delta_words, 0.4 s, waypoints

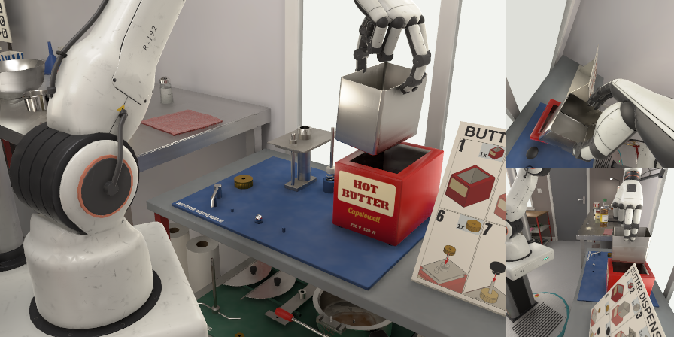R 254 220 983, -6 99 10, 60 11 -79, 99, tips 22 6 177, 33 125 178, 9 127 178, -14 61 80, -32 60 72. Base. Camera 552, -1 39 92, 100 3 0

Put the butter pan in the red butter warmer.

R right 28 down 15 near 5 tipaway 1 ccw 7 tipright 1 close 14t501526499i499487500m499486499r500500500l500500500 B500500500
